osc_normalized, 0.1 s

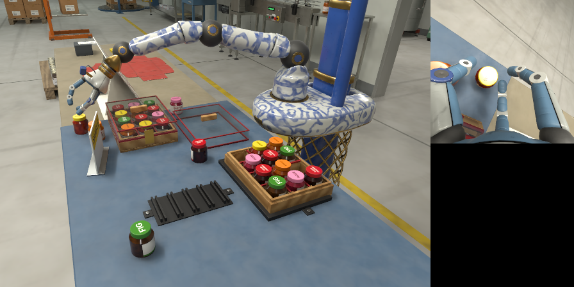R 872 -150 96, 75 9 -66, 12 -99 0, 48, tips 0 -58 147, 17 10 147, -17 10 147. Base. Camera 879 1001 545, -38 -78 -49, -90 43 2

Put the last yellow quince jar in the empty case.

[-0.003, -0.001, -0.004, 0.000, 0.000, 0.000, 0.35, 0.000, 0.000, 0.000, 0.000, 0.000, 0.000, 0.000, 0.000, 0.000, 0.000, 0.000, 0.000]
